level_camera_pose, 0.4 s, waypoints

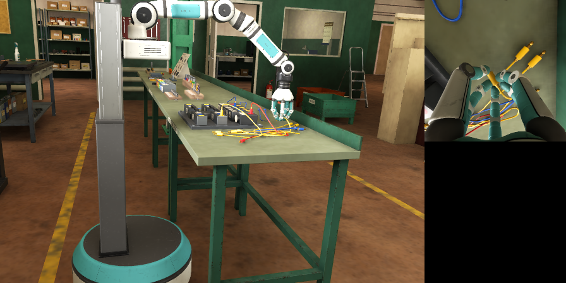R 364 352 1795, 0 100 0, 48 0 -88, 28, tips 0 -30 149, 13 -3 146, 11 15 147, -11 15 147, -13 -3 147. Base. Camera 1259, 1 26 96, 100 -4 0
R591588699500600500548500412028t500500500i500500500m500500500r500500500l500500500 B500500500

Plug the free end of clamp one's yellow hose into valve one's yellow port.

R591588699500600500548500412004t500516501i496500498m493490499r507491499l504501498 B499500500
